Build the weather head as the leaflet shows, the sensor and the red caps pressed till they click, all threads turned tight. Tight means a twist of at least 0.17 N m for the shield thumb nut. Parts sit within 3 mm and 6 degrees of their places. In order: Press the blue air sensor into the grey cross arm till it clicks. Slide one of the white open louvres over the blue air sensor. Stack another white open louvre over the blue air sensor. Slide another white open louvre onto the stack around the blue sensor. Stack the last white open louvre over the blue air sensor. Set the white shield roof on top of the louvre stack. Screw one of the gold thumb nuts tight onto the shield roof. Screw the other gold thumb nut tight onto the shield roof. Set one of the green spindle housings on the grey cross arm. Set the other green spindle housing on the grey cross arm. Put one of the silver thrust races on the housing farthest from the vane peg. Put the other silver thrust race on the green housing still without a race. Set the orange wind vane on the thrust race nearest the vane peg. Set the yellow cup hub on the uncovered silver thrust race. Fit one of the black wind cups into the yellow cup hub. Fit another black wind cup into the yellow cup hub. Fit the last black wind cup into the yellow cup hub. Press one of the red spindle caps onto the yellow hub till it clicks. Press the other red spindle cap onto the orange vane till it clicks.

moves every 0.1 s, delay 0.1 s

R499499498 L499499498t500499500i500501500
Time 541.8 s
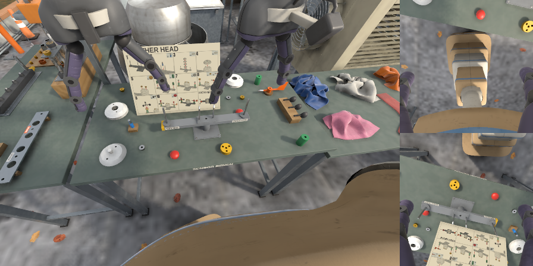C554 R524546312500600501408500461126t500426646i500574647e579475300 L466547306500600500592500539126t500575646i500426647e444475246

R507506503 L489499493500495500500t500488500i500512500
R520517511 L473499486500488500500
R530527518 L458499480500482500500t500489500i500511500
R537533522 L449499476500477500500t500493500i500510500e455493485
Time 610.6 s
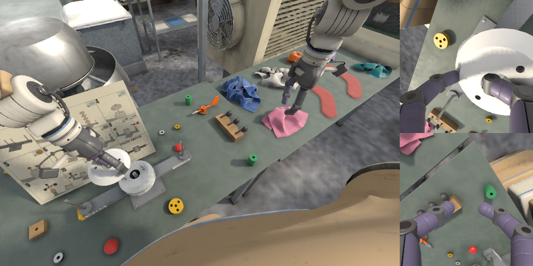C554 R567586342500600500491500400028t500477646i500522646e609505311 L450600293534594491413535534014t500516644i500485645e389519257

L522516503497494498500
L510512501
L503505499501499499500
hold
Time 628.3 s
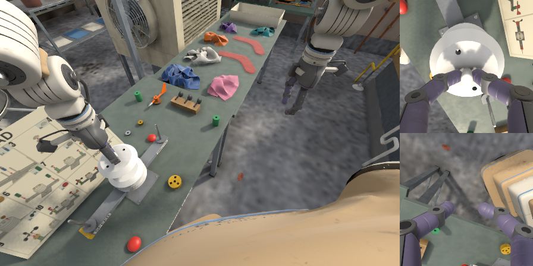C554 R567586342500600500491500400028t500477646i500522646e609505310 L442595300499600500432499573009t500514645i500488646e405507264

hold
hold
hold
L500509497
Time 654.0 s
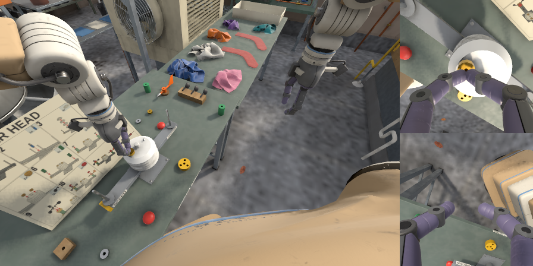C554 R567586342500600500491500400028t500477646i500522646e609505310 L445604311500600500467500594000t500507645i500494646e414514271

L499499498500444500500
L499499499500444500500e502502501
L499499498500445500500t500498499e503500501
L500499498500444500500e504499501
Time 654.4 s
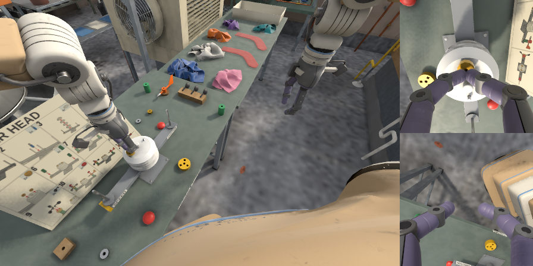C554 R567586342500600500491500400028t500477646i500522646e609505310 L445604311500600500408500540000t500507645i500494646e414515271

L500499498500444500500i500503499e503500501
L499499498500444500500e502501501
L499499498500445500500e501500500
L499499498500443500500e501500500
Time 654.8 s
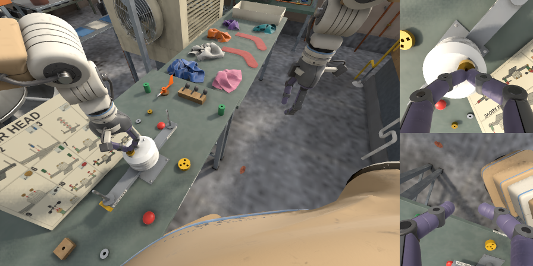C554 R567586342500600500491500400028t500477646i500522646e609505311 L445604311500600500408500460000t500507645i500493646e414515271

L500499499501443500500e502501501
L500498499501445500500e501499500
L500499498500444499500e501502501
L499500498500449499500
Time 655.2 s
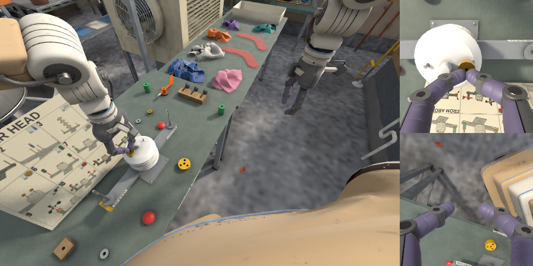C554 R567586342500600500491500400028t500477646i500522646e609505311 L446604311500600500468500405000t500507645i500493646e414514271

L499504498500468500500
L499507498500488500500
L500505498
L500503498500500500500t500495498i500506497
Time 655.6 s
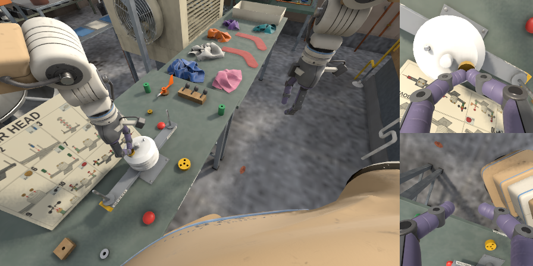C554 R567586342500600500491500400028t500477646i500522646e609505311 L445605311500600500507500400000t500507645i500494646e413517271

Lt500491496i500512494
Lt500489495i500515492
L499503498500504500500i500515493
L499502499500524500500t500489496
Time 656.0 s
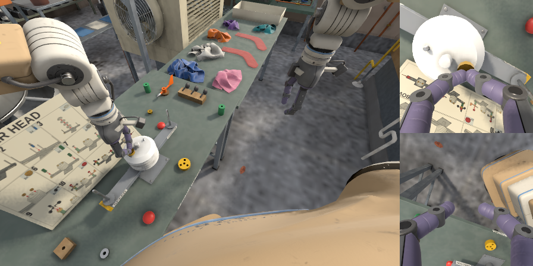C554 R567586342500600500491500400028t500477646i500522646e608505311 L445606311500600500507500400000t500506645i500494645e414517272

L499502499501545500500i500515493e505491499
L499502499501556500500
L499503499500557500500t500489496i500516493
L499503499500558500500
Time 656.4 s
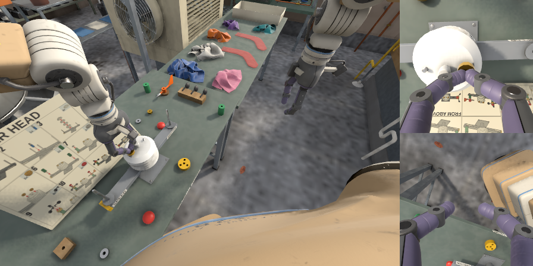C554 R566586342500600500491500400028t500477646i500522646e608505311 L445605311500600500446500416000t500505645i500494646e415514271

L499503499501557500500
L499503499501558500500e509490499
L499503499500558500500
L500503500500559500500
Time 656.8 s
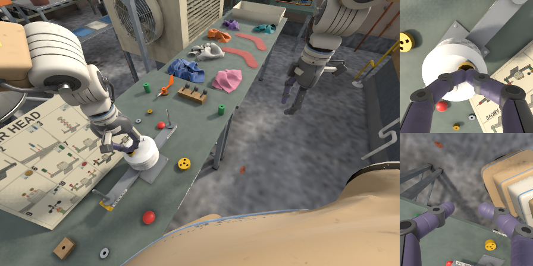C554 R566586342500600500491500400028t500477646i500522646e608505311 L445605311500600500401500483000t500505645i500494646e417509270

L500503499500558500500
L500503499501557500500e504498500
L500503499501558500500e502502501
L500503499500557500500e500505502
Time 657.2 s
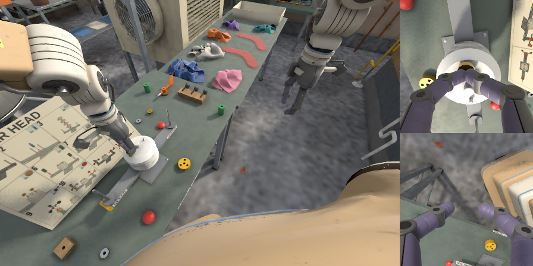C554 R567586342500600500491500400028t500477646i500522646e608505311 L445605311500600500421500562000t500505645i500494646e420506270

L500503499500559500500e500506503
L501503499500559500500
L500503498500558500500e501502501
L500503498500558500500e500505502
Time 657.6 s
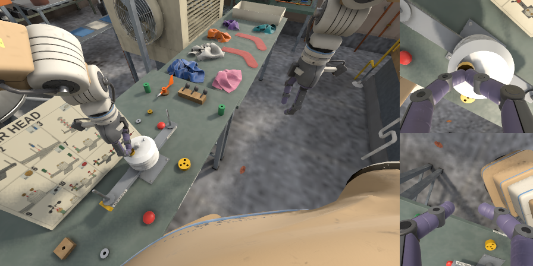C554 R567586342500600500491500400028t500477646i500522646e608505311 L445605311500600500493500600000t500505645i500494646e420506270

L500503498500558500500e500505502
L500503498500558500500t500493497i500512495e501504502
L500503497500558500500t500495498i500509497e501503502
L500503497500557500500t500494498i500510496e502503502
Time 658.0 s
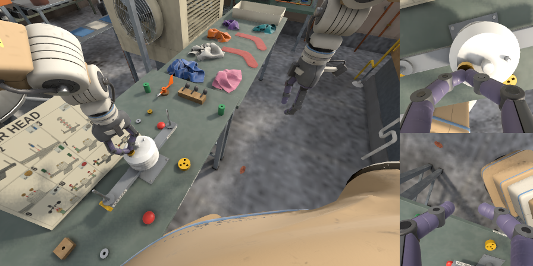C554 R567586342500600500491500400028t500477646i500522646e608505311 L445605311500600500569500572000t500505645i500494646e420506270

L499503497499558500500t500493497i500512495e502503502
L499503497499559500500t500492497i500513495e502504502
L499503497500558500500t500491496i500514494
L499503497500557500500t500490496i500516493e502502501
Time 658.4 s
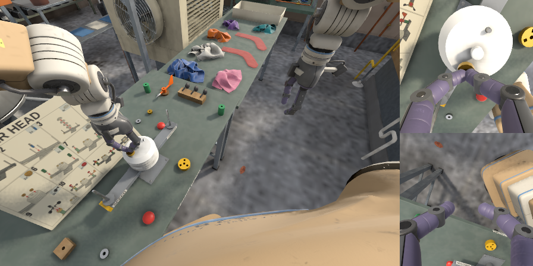C554 R566586342500600500491500400028t500477646i500522646e608505311 L445605311500600500600500496000t500505646i500494646e420506269

L499503498500557500500t500489495i500517492
L499503498500558500500
L499503498500554500500
L498499498500535500500
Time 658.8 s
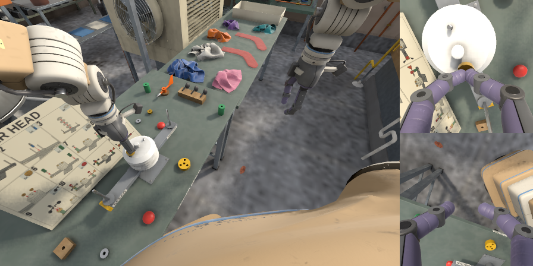C554 R566586342500600500491500400028t500477646i500522646e608505311 L446605311500600500565500424000t500505646i500494646e421504269

L498494498
L499494498
hold
hold
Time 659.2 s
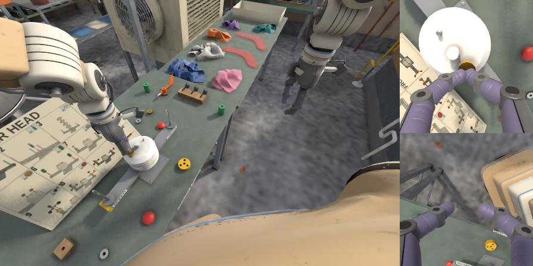C554 R567586342500600500491500400028t500477646i500522646e609505310 L445604311500600500548500412000t500505646i500494646e423501268

hold
L499498499500477500500
L499499499500454500500
L499499498500444500500t500492496i500513494
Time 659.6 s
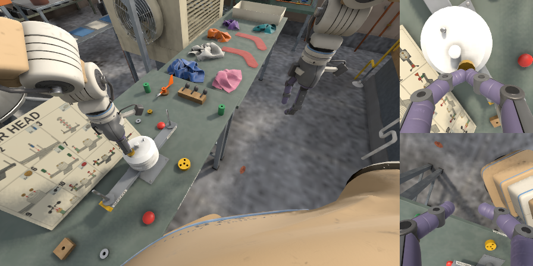C554 R567586342500600500491500400028t500477646i500522646e608505311 L445604311500600500566500425000t500505646i500494646e422502268

L499499498500444500500t500498499i500505498
L500499498500444500500i500504498
L500499498500443500500t500498499
L500499498500443500500
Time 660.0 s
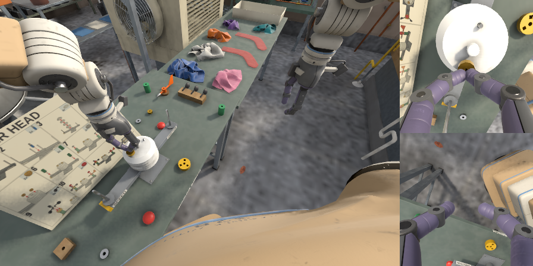C554 R567586342500600500491500400028t500477646i500522646e609505311 L446604311500600500600500498000t500506646i500493647e418507269

L499499498500444500500
L499499499500444500500t500498498
L499499498500444500500
L499499498500444500500i500504498
